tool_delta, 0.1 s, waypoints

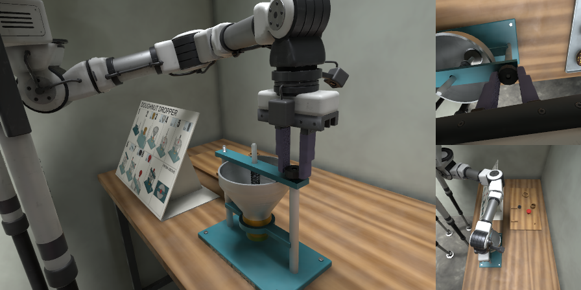R 108 177 404, -1 100 0, 65 1 -76, 29. Base. Camera 399, -3 31 95, 100 8 0

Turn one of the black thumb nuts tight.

R500500500499500600471 B501501500
